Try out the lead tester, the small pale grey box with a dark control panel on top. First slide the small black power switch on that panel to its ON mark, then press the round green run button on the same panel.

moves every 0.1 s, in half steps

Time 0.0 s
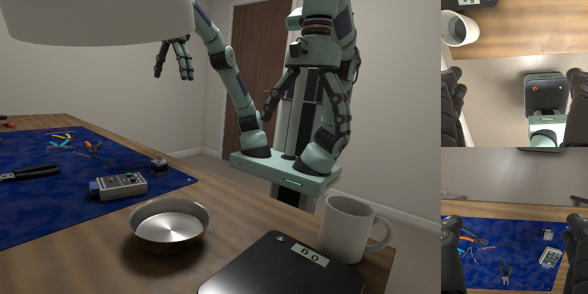C515 R453497487500600500575500434152t500408677i515590678m485590678e499475546 L547518387500600500425500566152t500592677i515409678m485409678e594479456

hold
L483504503497502501500t500496500i500504500m500504500
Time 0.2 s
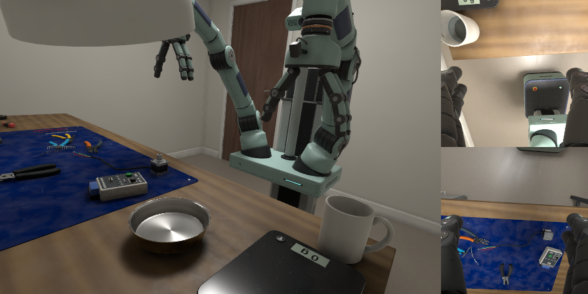C515 R452497487500600500575500434152t500408677i515590678m485590678e499475546 L547518387500600499425500566152t500592677i515409678m485409678e594479456

L459508506491506504500t500493500i500508500m500508500
L429514512486510506500t500490500i500510500m500510500
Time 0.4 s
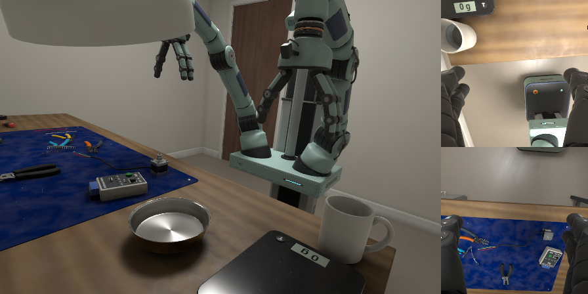C515 R452497487500600500575500434152t500408677i515590678m485590678e499475546 L543519388499600497427501568152t500588677i515414678m485414678e594479457

L408518514482512509500t500490500i500510500m500510500
L396524515481514511500t500491500i500510500m500510500
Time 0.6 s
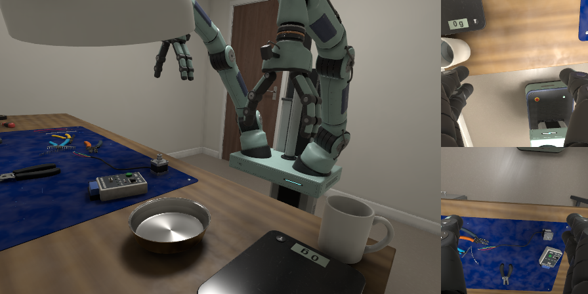C515 R452497487500600500575500434152t500408677i515590678m485590678e499475546 L530522390495599490431504572136t500580677i515422678m485422678e592478460

L394524516479516512500t500492500i500511500m500511500
L394524516479516512500t500494500i500511500m500511500
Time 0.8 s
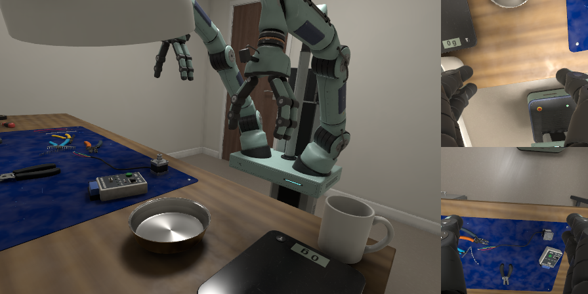C515 R453497487500600500575500434152t500408677i515590678m485590678e499475546 L519524391490598483435507575124t500575677i515429678m485429678e589477462

L394526516479516512500t500494500i500511500m500511500
L394530514479516512500t500494500i500511500m500511500
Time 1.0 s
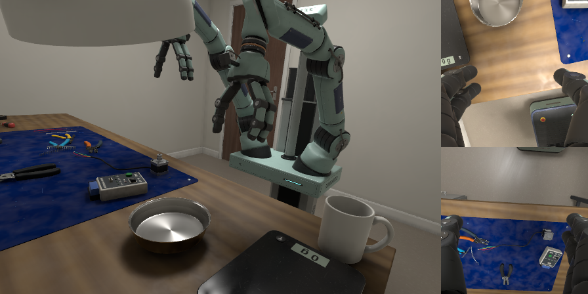C515 R452497487500600500575500434152t500408677i515590678m485590678e499475546 L508527393486596476439510579114t500572677i515435678m485435678e586478464

L394528516479516512500t500493500i500511500m500511500
L394530516479514512500t500492500i500504500m500504500
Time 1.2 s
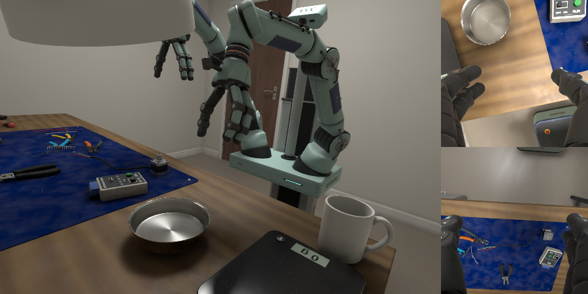C515 R453497487500600500575500434152t500408677i515590678m485590678e499475546 L496530395481593470443514581104t500568677i515442678m485442678e582479466

L394532514479514512500t500492500i500504500m500504500
L396534515479516512500t500491500i500504500m500504500
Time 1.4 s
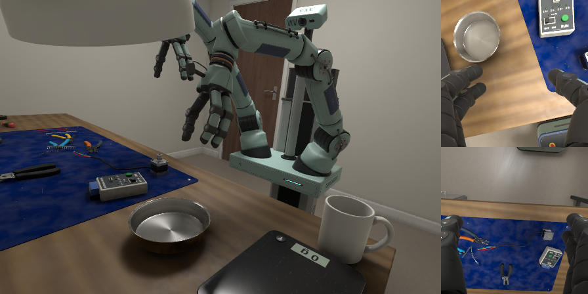C515 R452497487500600500575500434152t500408677i515590678m485590678e499475546 L488533396477591466446517582099t500564677i515442678m485442678e577480468

L396534515478516513500t500498500i500500499m500500499
L396536515478516513500t500494500i500508500m500508500
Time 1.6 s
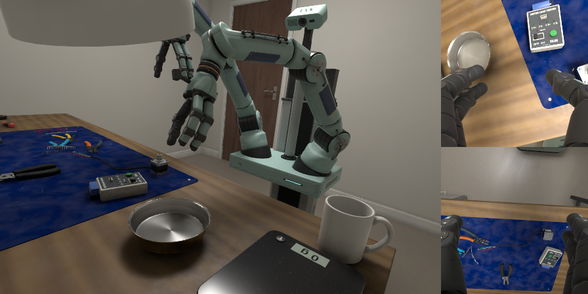C515 R452497487500600500575500434152t500408677i515590678m485590678e499475546 L474538398470586459450522584093t500560677i515444678m485444678e573483470

L397540513479516512500t500501500i500501500m500501500
L405538511481516511500t500498499i500501500m500501500
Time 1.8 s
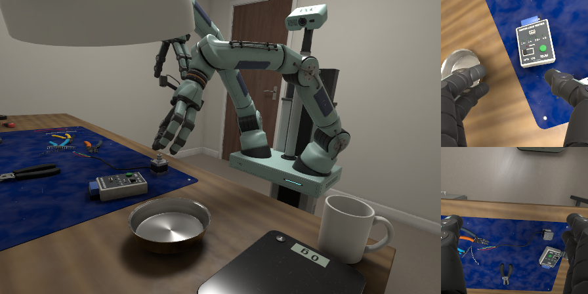C515 R452497487500600500575500434152t500408677i515590678m485590678e499475546 L466541399466583456454526585088t500558677i515447678m485447678e568486471

L414534511481514511500t500498500i500502500m500502500
L433528509484510510500t500486499i500510499m500510499
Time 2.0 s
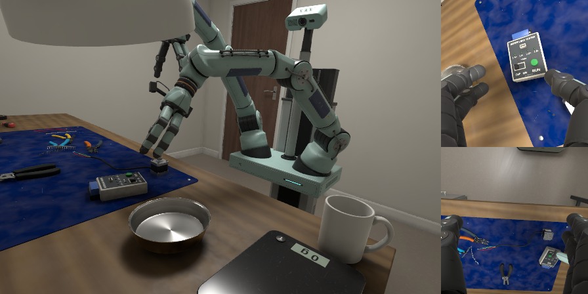C515 R452497487500600500575500434152t500408677i515590678m485590678e499475546 L454545400459578452458530585087t500557677i515447678m485447678e563490472

L450524506487508507500t500499500i500499500m500499500
L468514502t500497500i500499500m500499500
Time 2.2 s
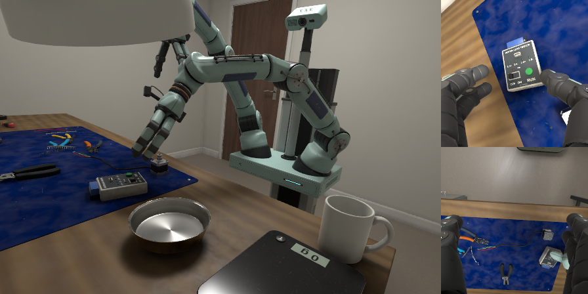C515 R452497487500600500575500434152t500408677i515590678m485590678e499475546 L451547401457576451459532585076t500551677i515452678m485452678e561492473

Lt500505500i500494500m500494500
L497498501499502502500i500497500m500497500
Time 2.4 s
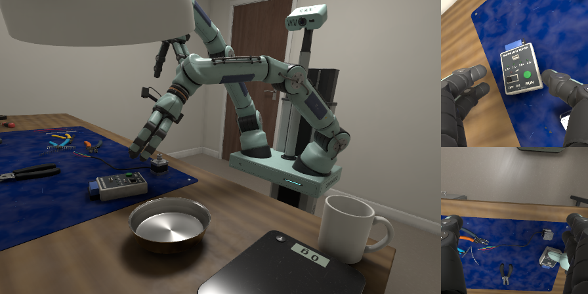C515 R452497487500600500575500434152t500408677i515590678m485590678e499475546 L449548401457575450459533585083t500553677i515448678m485448678e559494474

hold
L501500498
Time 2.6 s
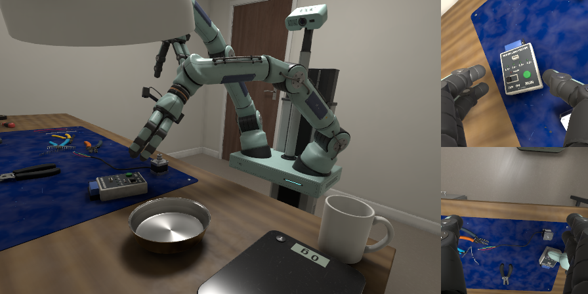C515 R453497487500600500575500434152t500408677i515590678m485590678e499475546 L449548401456575450460533585086t500555677i515446678m485447678e560493474

hold
hold
L484516492
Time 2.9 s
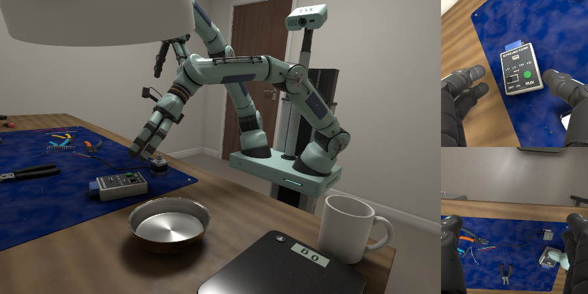C515 R452497487500600500575500434152t500408677i515590678m485590678e499475546 L449548401456575450460533585086t500555677i515446678m485446678e560493473

L470536485
L472554484
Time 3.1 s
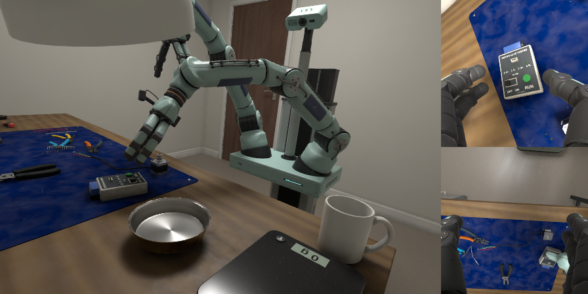C515 R453497487500600500575500434152t500408677i515590678m485590678e499475546 L447550400456575450460533585086t500555677i515446678m485446678e556498472

L485552490
L495540497
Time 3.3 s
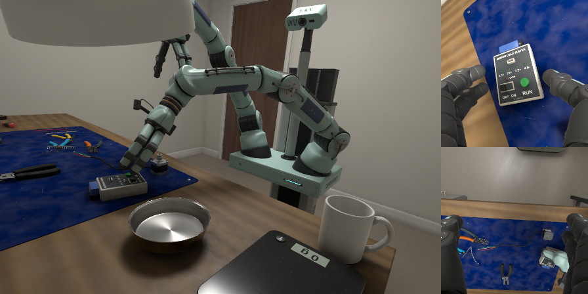C515 R452497487500600500575500434152t500408677i515590678m485590678e499475546 L444557398456575450460533585087t500555677i515446678m485446678e554502471

L498530499
L500518500
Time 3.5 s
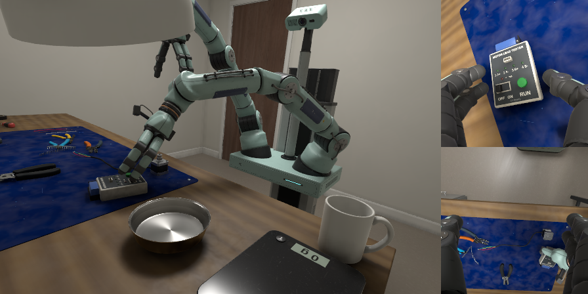C515 R452497487500600500575500434152t500408677i515590678m485590678e499475546 L443560398456575450460533585087t500555677i515446678m485446678e554502471

L500506500500498500500
hold
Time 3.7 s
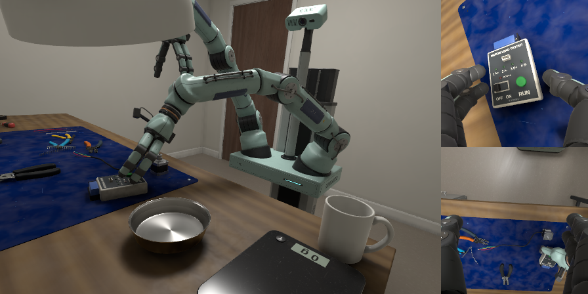C515 R452497487500600500575500434152t500408677i515590678m485590678e499475546 L443561398456575450459533585087t500555677i515446678m485446678e554503471

hold
L499500502t500498500i500502500m500502500
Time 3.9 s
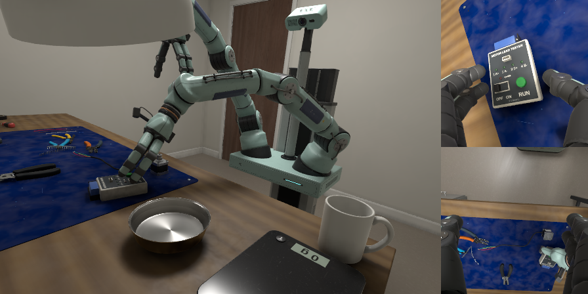C515 R452497487500600500575500434152t500408677i515590678m485590678e499475546 L443561398456575450459533585087t500555677i515446678m485446678e554503471

L499502502498500499500t500495500i500505500m500505500
L498502504496500498500t500491500i500509500m500509500
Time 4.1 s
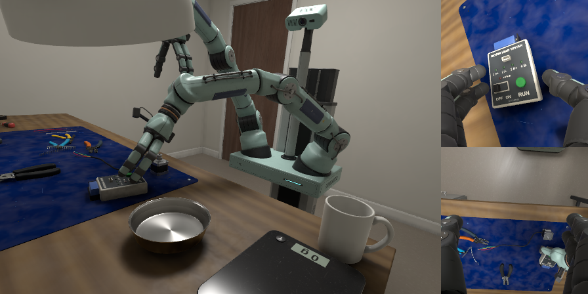C515 R452497487500600500575500434152t500408677i515590678m485590678e499475546 L443561398456575450459533585083t500554677i515448678m485448678e553503472

L498502504496500498500t500489500i500511500m500511500
L499500502495500497500t500489500i500512500m500512500
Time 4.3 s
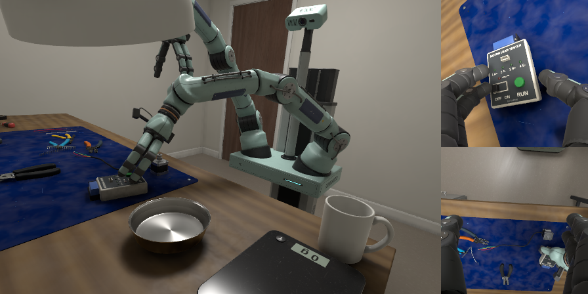C515 R452497487500600500575500434152t500408677i515590678m485590678e499475546 L443562399457574449459535584072t500548677i515454678m485452678e553503473

L498502504494500495500t500489500i500512500m500499500
L496504504492500494500t500499500i500499500m500501500
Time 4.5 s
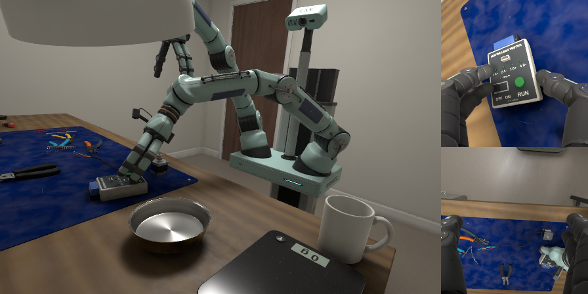C515 R453497487500600500575500434152t500408677i515590678m485590678e499475546 L443562399458574447460537584064t500543677i515461678m485454678e552503474

L496506504492500494500t500489498i500505499m500511499
L496506503491500496500t500479494i500513496m500523496
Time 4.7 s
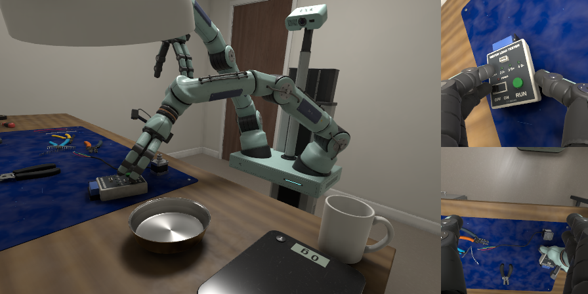C515 R452497487500600500575500434152t500408677i515590678m485590678e499475546 L442562399459573445461540583063t500542677i515461678m485452678e551504475

L496506504493500496500t500470490i500522494m500530493
L498508504496500496500t500473491
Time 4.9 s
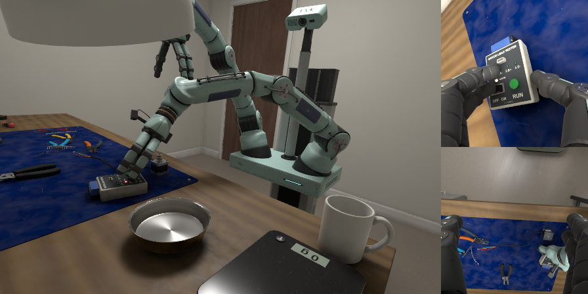C515 R452497487500600500575500434152t500408677i515590678m485590678e499475546 L442562400460571443462544581044t500533675i515473675m485459677e550504477

L500510500497500496500t500473491i500516496m500531493
L500510500t500476493i500509499
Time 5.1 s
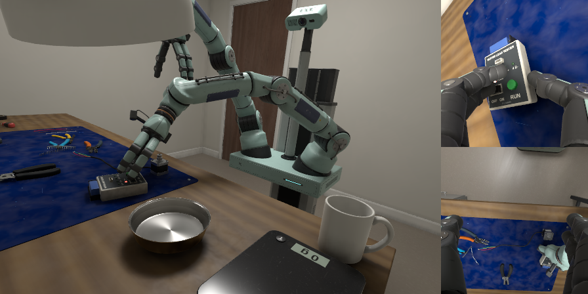C515 R452497487500600500575500434152t500408677i515590678m485590678e499475546 L441562401461571441463546581037t500530674i515482672m485458677e549505478

R500500500 Lt500479494i500505500m500531493
L502514496t500487497i500499502m500524496
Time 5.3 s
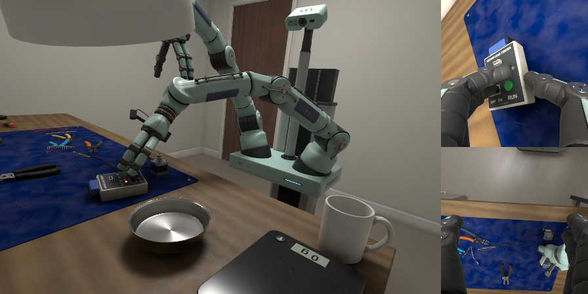C515 R452497487500600500575500434152t500408677i515590678m485590678e499475546 L441561401461571441463547580029t500525674i515487672m485460677e549505478

L503514495t500492498i500494503m500520497
Lt500497500i500491504m500515499
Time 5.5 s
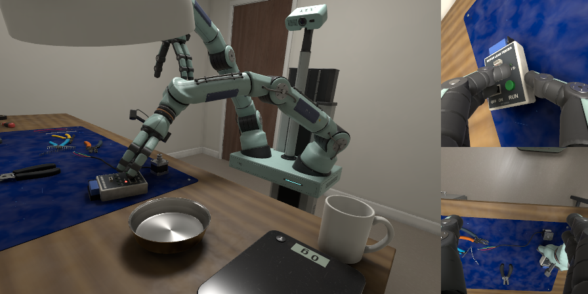C515 R452497487500600500575500434152t500408677i515590678m485590678e499475546 L441562401461571441463547580031t500527675i515485673m485462677e548505478

Lt500500501i500489503m500511499
Lt500501500i500493502m500506500
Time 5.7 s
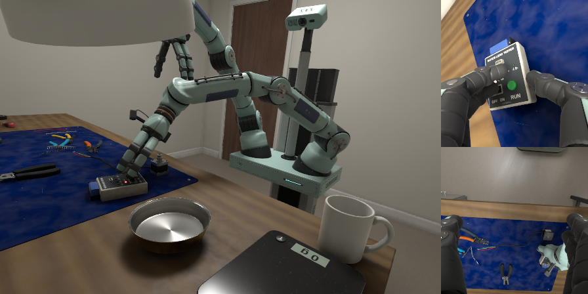C515 R452497487500600500575500434152t500408677i515590678m485590678e499475546 L441562401461571441463547580034t500529676i515481675m485463677e548505478

L505510494t500498499i500502499m500501500
L504510491i500507498m500498500
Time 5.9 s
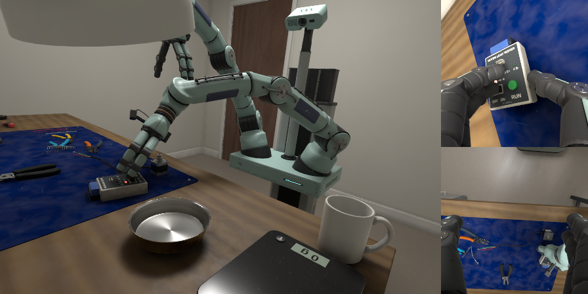C515 R452497487500600500575500434152t500408677i515590678m485590678e499475546 L441562401461571441463547580038t500531676i515477676m485464677e549505478

L504508491504498502500t500498499i500506498m500497500
R501500498 L507504490505498503500i500502499
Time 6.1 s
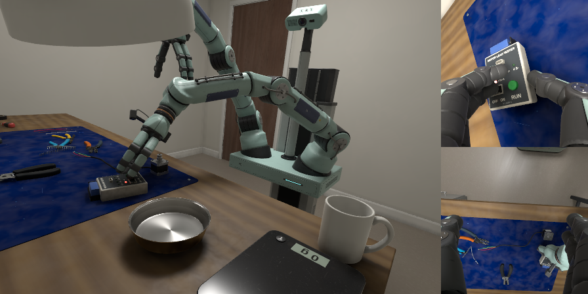C515 R452497487500600500575500434152t500408677i515590678m485590678e499474546 L441562401461571441463546580036t500531676i515482675m485462677e549505478

L507500490507498504500t500499499m500497500
L507496490509498504500t500501500i500497500m500495501
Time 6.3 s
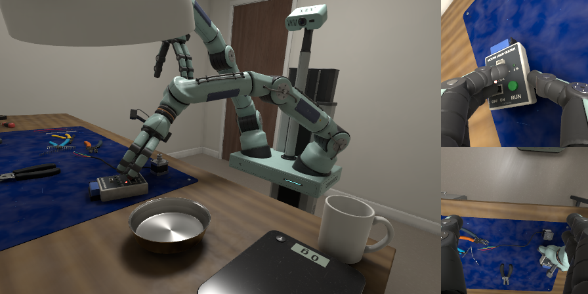C515 R453497487500600500575500434152t500408677i515590678m485590678e499474546 L441561400461572442462544581036t500531676i515482674m485462677e549505477

L504490493513500509500t500508500i500489502m500490501
L502482496518500513500t500514501i500480503m500485501
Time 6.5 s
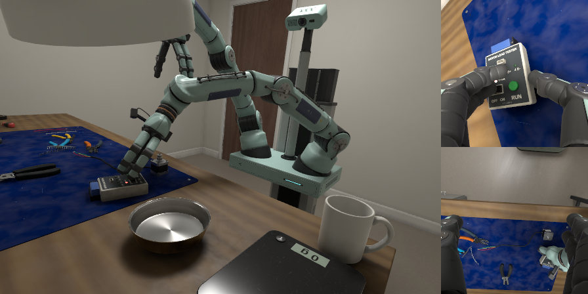C515 R452497487500600500575500434152t500408677i515590678m485590678e499475546 L442561400459573445461540583042t500533676i515479675m485458678e551504475

L498476504520500514500t500514501i500478503m500486500
L490476515521500513500t500509501i500484502m500494500
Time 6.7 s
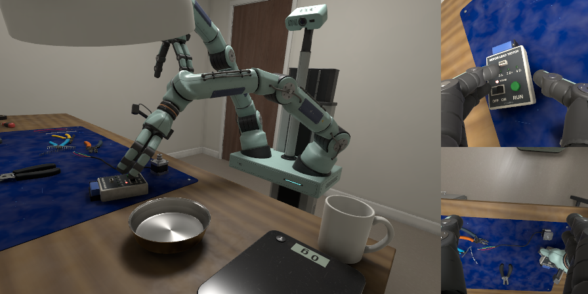C515 R453497487500600500575500434152t500408677i515590678m485590678e499474546 L442558400455575451459532585063t500543676i515465677m485449678e553503473

L484480528519500512500t500503500i500491501m500501500
L479488537517500511500
